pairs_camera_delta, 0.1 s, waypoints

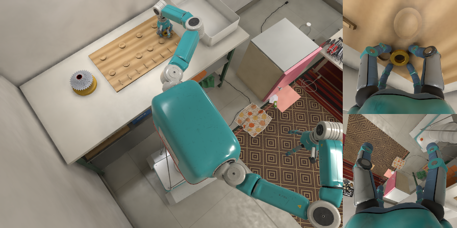R 568 140 1067, 1 37 93, -49 -81 33, 126, tips 0 -73 123, 72 0 123, 0 72 123, -72 0 123. L -39 -543 1625, 12 38 92, -85 52 -11, 52, tips 0 33 124, 32 0 123, 0 -33 123, -32 0 123. Base. Camera 1332, -1 -37 -93

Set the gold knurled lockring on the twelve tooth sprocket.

R: position x=+0 y=+0 z=+0 rotation rx=-0.1 ry=-0.1 rz=-0.1 ring ring_x=+0 ring_y=+0 ring_z=+0 | L: position x=+0 y=+0 z=+1 grip=-11 thumb thumb_x=+0 thumb_y=-6 thumb_z=+0 index index_x=-4 index_y=+0 index_z=+0 middle middle_x=+0 middle_y=+4 middle_z=+0 ring ring_x=+5 ring_y=+0 ring_z=+0 | base forward=-1 left=+0 turn_left=+0.0
